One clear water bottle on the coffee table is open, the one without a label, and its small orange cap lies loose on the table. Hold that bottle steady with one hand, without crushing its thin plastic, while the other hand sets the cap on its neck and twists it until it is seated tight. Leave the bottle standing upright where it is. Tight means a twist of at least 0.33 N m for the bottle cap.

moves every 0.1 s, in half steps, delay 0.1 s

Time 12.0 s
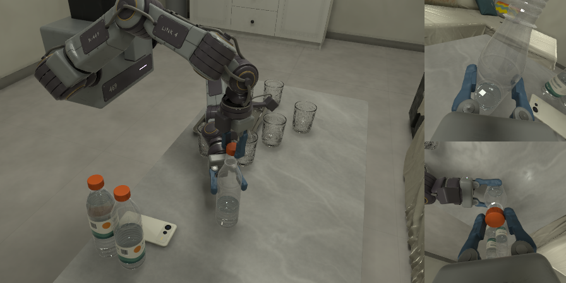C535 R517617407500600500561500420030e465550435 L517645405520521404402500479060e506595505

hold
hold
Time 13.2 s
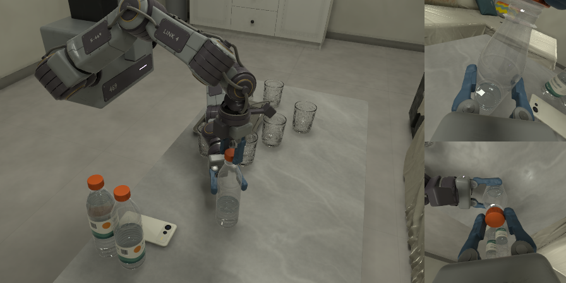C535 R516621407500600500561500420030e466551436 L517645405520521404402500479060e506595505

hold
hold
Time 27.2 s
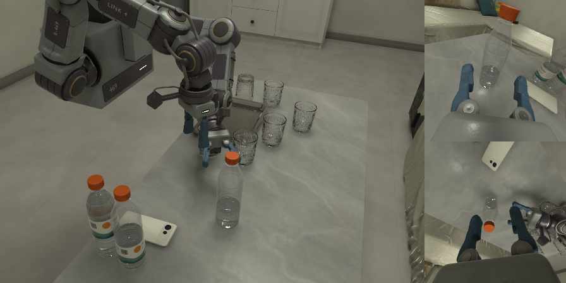C535 R496607405500600501445500584049e437530425 L512640425521521404402500479072e513586519

hold
hold
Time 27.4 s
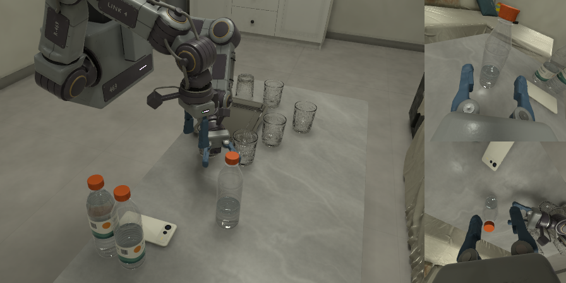C535 R496607405500600501445500584049e437530425 L512640425521521404402500479072e513586519

done
